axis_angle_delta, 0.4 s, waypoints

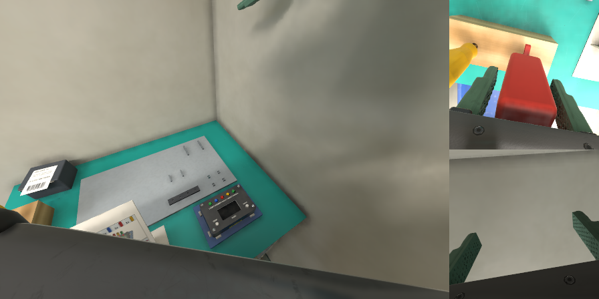R 632 53 1461, 76 56 -33, -17 -33 -93, 110. L 144 615 1029, 0 1 -100, -79 -61 0, 62. Base. Camera 127 11 1418, 69 9 -71, 14 -99 0

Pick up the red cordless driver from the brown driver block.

right position: 0.0 0.0 0.0; rotation: -0.43 0.90 0.10 0.2
left position: 0.0 0.0 0.0; rotation: 0.42 -0.86 0.28 0.1; gripper: 2.4
base: 0.0 0.0 0.0
